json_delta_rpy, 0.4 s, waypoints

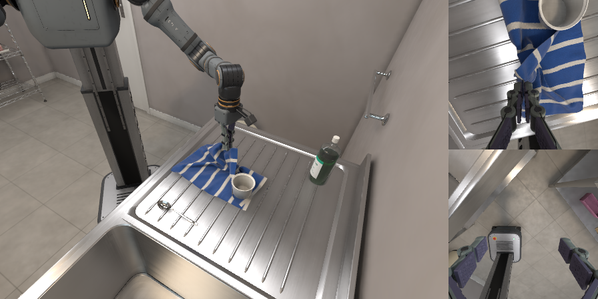R 641 -215 201, 0 0 -100, 0 -100 0, 106. L 488 429 85, 9 0 -100, 50 -86 4, 2. Camera 1059 226 601, -71 24 -67, 28 96 5

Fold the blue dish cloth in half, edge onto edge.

{"right": {"position": {"x": 0.0, "y": -0.4, "z": -0.1}, "rotation": {"roll": 0.1, "pitch": -0.1, "yaw": 0.0}}, "left": {"position": {"x": -3.9, "y": -24.3, "z": -23.4}, "rotation": {"roll": 6.6, "pitch": 2.6, "yaw": 1.8}}}
